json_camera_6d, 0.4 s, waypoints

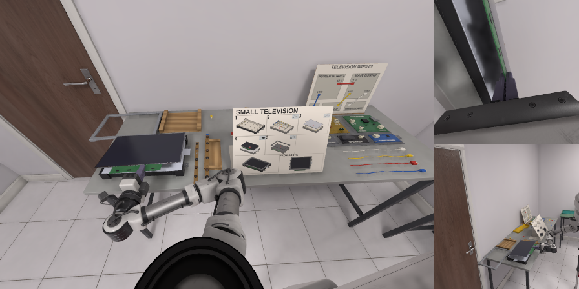R -297 98 639, -5 -63 78, -3 -78 -63, 2. Base. Camera 627, 0 -70 -72
{"arm": {"position": [-0.297, 0.098, 0.639], "rotation": [-0.998, 0.060, -0.021, -0.034, -0.775, -0.631], "gripper": 0.002}, "base": [0.000, 0.000, 0.000]}

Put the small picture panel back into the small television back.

{"arm": {"position": [-0.300, 0.097, 0.643], "rotation": [-0.998, 0.067, -0.017, -0.041, -0.772, -0.634], "gripper": 0.000}, "base": [0.000, 0.000, 0.000]}
